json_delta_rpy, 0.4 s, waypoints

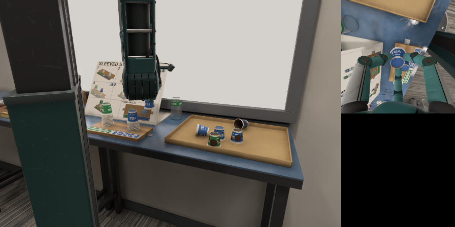R 169 297 147, 1 0 -100, -87 -49 0, 31, tips 0 -24 152, 20 11 152, -21 12 151. Base. Camera -27 -532 356, 31 90 -31, 94 -33 -1

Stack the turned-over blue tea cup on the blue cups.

{"arm": {"position": {"x": -58.7, "y": 9.3, "z": 7.4}, "rotation": {"roll": 0.1, "pitch": 0.5, "yaw": 14.9}, "grip": 0.11, "thumb": {"thumb_x": 0.0, "thumb_y": 3.4, "thumb_z": -1.1}, "index": {"index_x": -4.6, "index_y": -2.2, "index_z": -1.9}, "middle": {"middle_x": 5.1, "middle_y": -2.5, "middle_z": -1.8}}, "base": {"forward": 0.2, "left": -0.1, "turn_left": 0.0}}
